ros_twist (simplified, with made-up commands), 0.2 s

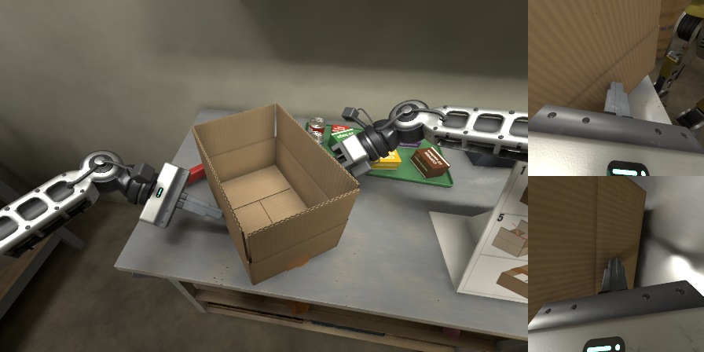R 429 -147 945, -4 78 -62, 47 -54 -70, 0. L 368 59 939, -26 -88 -40, -79 43 -43, 0. Base. Head -6 50. Camera 117 -8 1341, 64 -7 -77, -11 -99 0

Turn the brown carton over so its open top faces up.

right_twist: {linear: {x: 0.038, y: -0.018, z: -0.114}, angular: {x: -0.08, y: -0.14, z: 0.39}}
right_gripper: {position: 0.000}
left_twist: {linear: {x: -0.038, y: -0.047, z: -0.110}, angular: {x: 0.09, y: -0.09, z: 0.41}}
left_gripper: {position: 0.000}
cmd_vel: {linear: {x: 0.000, y: 0.000}, angular: {z: 0.00}}
head: {pan: 0.00, tilt: 0.00}
